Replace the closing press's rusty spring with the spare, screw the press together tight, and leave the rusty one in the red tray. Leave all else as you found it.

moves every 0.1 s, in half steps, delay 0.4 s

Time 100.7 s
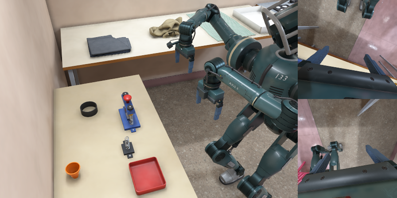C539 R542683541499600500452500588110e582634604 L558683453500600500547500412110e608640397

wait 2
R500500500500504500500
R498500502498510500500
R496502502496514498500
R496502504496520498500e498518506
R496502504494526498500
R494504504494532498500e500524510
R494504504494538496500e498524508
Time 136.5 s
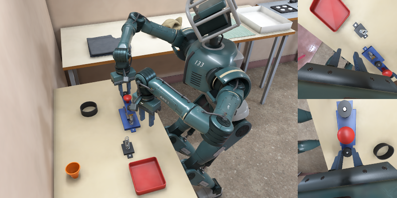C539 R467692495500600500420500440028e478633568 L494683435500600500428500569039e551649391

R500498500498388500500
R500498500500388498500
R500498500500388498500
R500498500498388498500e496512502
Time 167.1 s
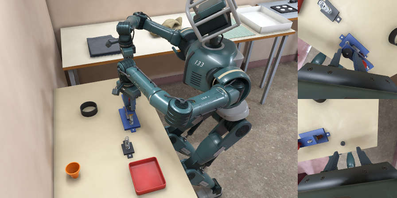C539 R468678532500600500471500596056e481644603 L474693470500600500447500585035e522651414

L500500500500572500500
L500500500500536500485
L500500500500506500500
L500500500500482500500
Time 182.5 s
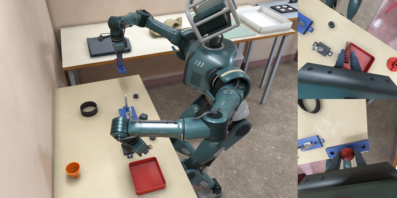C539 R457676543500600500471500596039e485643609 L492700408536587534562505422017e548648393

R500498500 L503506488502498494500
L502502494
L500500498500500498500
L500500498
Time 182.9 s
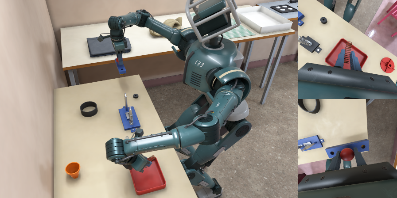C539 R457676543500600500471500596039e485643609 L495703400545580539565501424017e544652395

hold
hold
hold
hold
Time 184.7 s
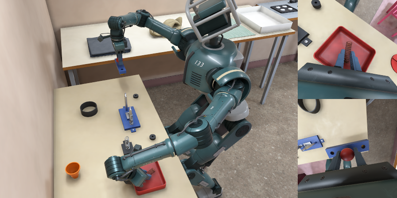C539 R457676543500600500471500596039e485643609 L494720397547579540565500424017e539660397

hold
hold
hold
L500498500
L498492498498500502500
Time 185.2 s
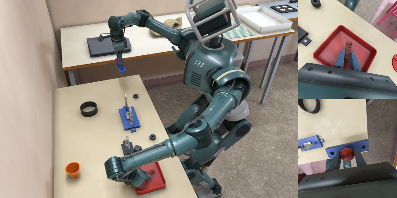C539 R457676543500600500471500596039e485643609 L494720397547579540565500424017e539660397

L498482496498502506500
L496468496494508510500
L492454498493510514500
L482444509489514519500
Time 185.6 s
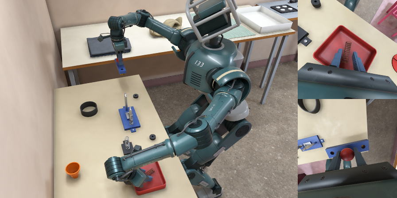C539 R457676543500600500471500596039e485643609 L494720397547579540565500424032e539660397

L477442521489516523500e522454495
L472448541487518525500
L469458557487518525500
L463466572487518527500
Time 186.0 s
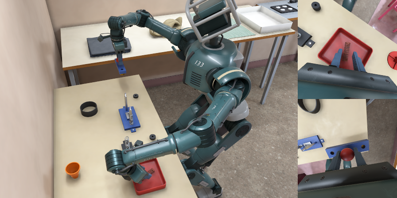C539 R457676543500600500471500596039e485643609 L493713397543583535562501421032e542656395

L460470580487518527500
L458476582485518527500e487468517
L459484576487518525500
L465492568489516523500
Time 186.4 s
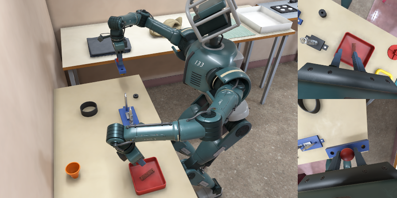C539 R457676543500600500471500596039e485643609 L486701407529594520549504413032e546646395

L471502555491514518503
L474506543493510514500
L479508533495508512500
L489506521496506508500
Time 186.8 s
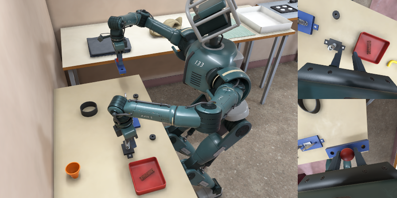C539 R457676543500600500471500596039e485643609 L478697422514599508537502407032e543641398

L494504510498504504500
L496502504
L498502502500500502500
hold
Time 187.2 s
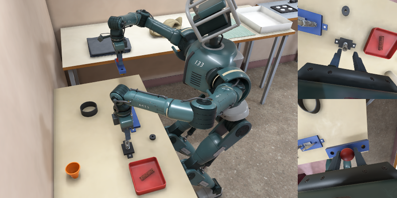C539 R457676543500600500471500596039e485643609 L472698433502600501529500404035e540640401

hold
L500500500
hold
hold
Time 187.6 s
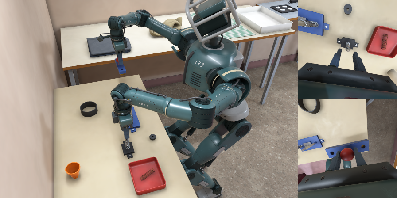C539 R457676543500600500471500596039e485643609 L471699434500600500528500404035e539640401

L502506500
L502514500
L502528500
L502538498
L502544498e498510498
L502540500
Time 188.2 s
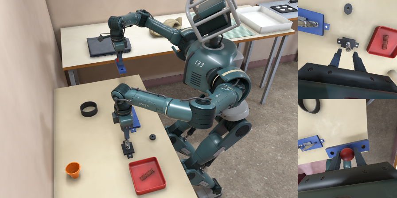C539 R457676543500600500471500596039e485643609 L471700434500600500528500404035e539640401

L502528500
L502520500
hold
L500502500
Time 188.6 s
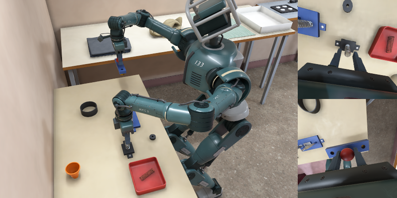C539 R457676543500600500471500596039e485643609 L472708433500600500528500404035e539643400

L498500500500500500472
hold
L500500500
hold
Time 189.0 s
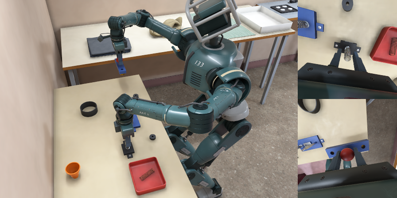C539 R457676543500600500471500596039e485643609 L472711433500600500528500404035e539644400

hold
hold
hold
hold
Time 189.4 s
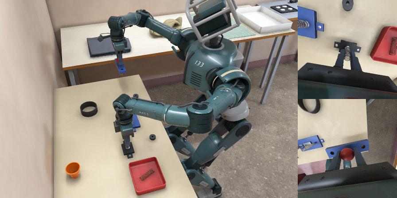C539 R457676543500600500471500596039e485643609 L472711433500600500528500404018e538644400

L500490500
L500476500
L500454500
L500438502
L501428514
L497422532e493460520
L496418548
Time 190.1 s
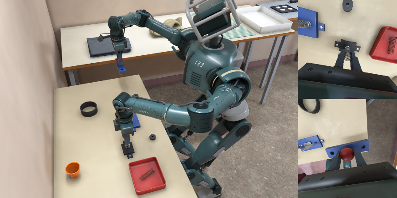C539 R457676543500600500471500596039e485643609 L472706433500600500528500404018e539642400

L495418564
L494430578
L492448590
L491472601e463472558
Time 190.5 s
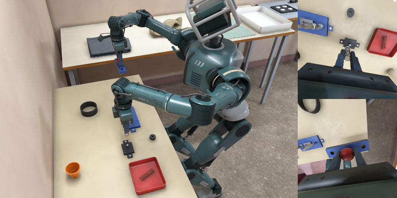C539 R457676543500600500471500596039e485643609 L471692438500600500528500404018e539637402

L491490607e459478564
L491500607e459486566
L491502607
L492502596
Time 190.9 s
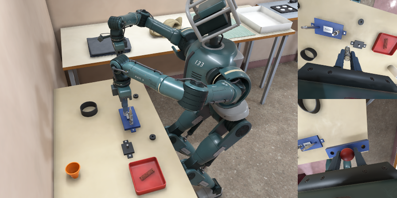C539 R457676543500600500471500596039e485643609 L470678456500600500528500404018e533630411

L494504586
L495504570
L496502554
L496500536e491494530
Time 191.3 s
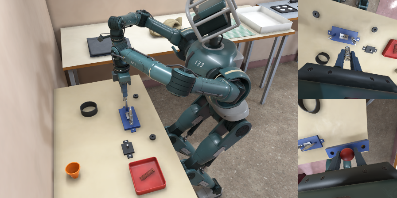C539 R457676543500600500471500596039e485643609 L468678481500600500528500404018e522626429

L497500520
L498500508
hold
L500500502
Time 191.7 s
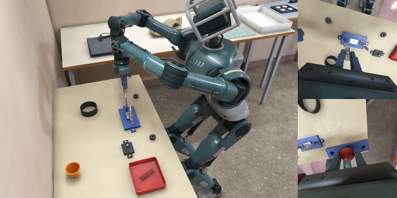C539 R457676543500600500471500596039e485643609 L467679493500600500528500404018e518627436

hold
hold
hold
hold
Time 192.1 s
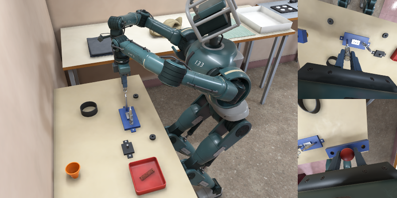C539 R457676543500600500471500596039e485643609 L467679495500600500528500404018e518626439

L500508500
L500518500
L500530500
L500538500
L500544500
L500550500
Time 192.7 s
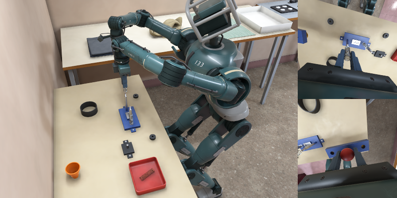C539 R457676543500600500471500596039e485643609 L467680495500600500528500404018e518626439

L500562500
L500572500e488526499
L500570500e490522500
L502560500
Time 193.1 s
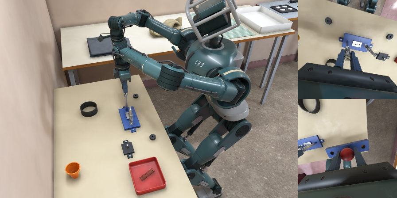C539 R457676543500600500471500596039e485643609 L466689495500600500528500404018e516630438

L502546500
L500530500
L500522500
L500518500
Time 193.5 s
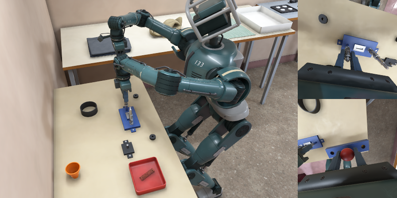C539 R457676543500600500471500596039e485643609 L466703495500600500528500404018e514635437

L500510500
hold
hold
L500504500500500500515
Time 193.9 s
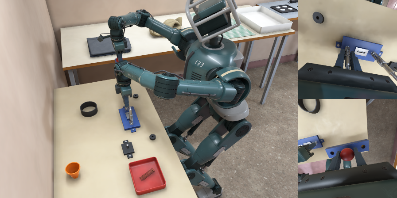C539 R457676543500600500471500596039e485643609 L466710495500600500528500404018e513639437

hold
hold
hold
L504494502
L510486504
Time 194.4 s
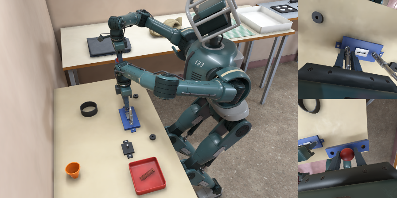C539 R457676543500600500471500596039e485643609 L466711495500600500528500404024e512639437

L520470505
L532452509
L544442504500498500500
L554440494500492500500e531452477
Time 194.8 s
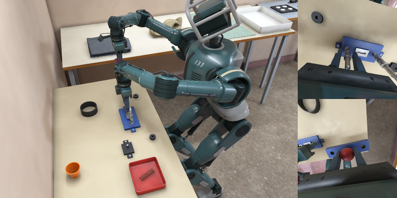C539 R457676543500600500471500596039e485643609 L467710495500600500528500404033e513639437

L553452476500482500500
L542472456500472500500
L533488442500464498500
L531498435500460498500
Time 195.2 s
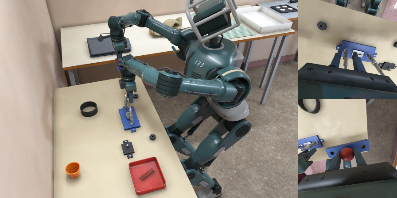C539 R457676543500600500471500596039e485643609 L475700496500600500529500404033e517631433

L531502433500462498500
L529502431500462500500e548490448
R502498494 L529502431498462500500
R503498486 L531502433498462500500
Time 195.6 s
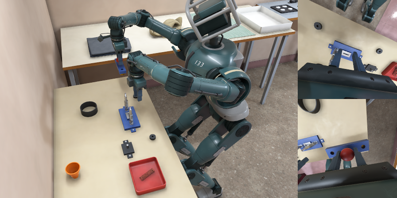C539 R457676543500600500471500596039e485643609 L483694488500600500546501411033e524627425

R506498466 L531502431500462498500
R511498443 L529502433500462498500
R518500423 L527506435500462500500
R522500407 L525514441500462500500e548506466
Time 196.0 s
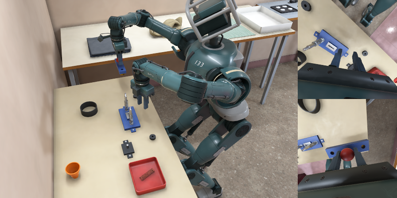C539 R457676543500600500471500596039e485643609 L489695473499600500570500428033e534625414

R523498397 L522524453500464500505
R523498393e480480407 L516536463500466500500
R523500393e486482405 L511544473500472500509
R523500393e492484402 L505546486498478500500
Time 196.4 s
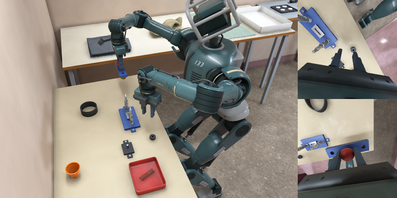C539 R460676529500600500471500596039e480640596 L496696457500600500589500454033e548627401

R521500399e498488406 L502536494498484500511
R520500409e504490414 L502524498500490500500
R518500421 L502512500
R515498437 L500506500500498500500
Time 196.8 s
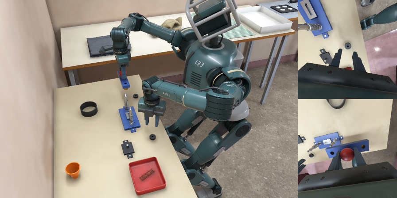C539 R465676506500600500471500596039e476637576 L499704450500600500597500476034e551630398

R510498457
R505498476 L500502500
R501498488
R502498494
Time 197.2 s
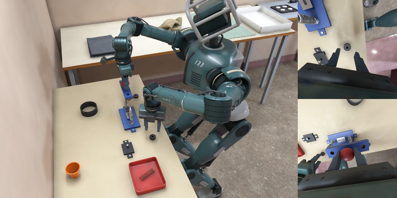C539 R469676487500600500471500596039e477635559 L499709449500600500599500483044e550631398

hold
R500498498
hold
hold
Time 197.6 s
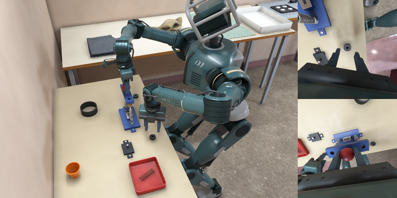C539 R470676482500600500471500596039e478635556 L499709449500600500599500483044e550631398

hold
hold
R500506502 L500506500
R502514502 L500514500
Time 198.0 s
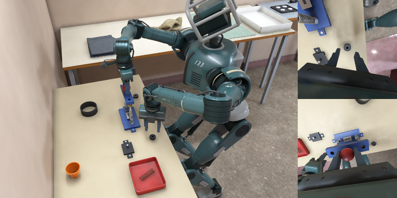C539 R470676482500600500471500596039e478635555 L499709449500600500599500483044e550632398

R500522502 L500526500
R500524500 L500536500
R500524500 L500540500
R502524500 L500538500
R502528500 L500528500e492524494
R500532500 L500518500e496526492
